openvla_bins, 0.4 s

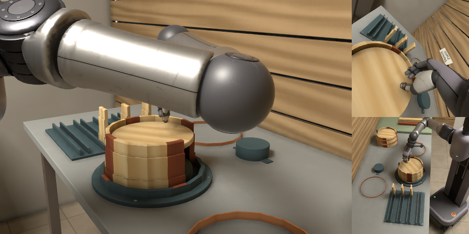R -25 -5 825, -1 94 35, -10 -35 93, 20, tips 13 23 105, 20 56 105, 5 55 105, -8 34 55. Base. Camera 380, 0 -96 -29

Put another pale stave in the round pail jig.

115 113 177 126 182 144 63 128 128 128 128 128 128 128 128 128 128 128 128 128 128 128
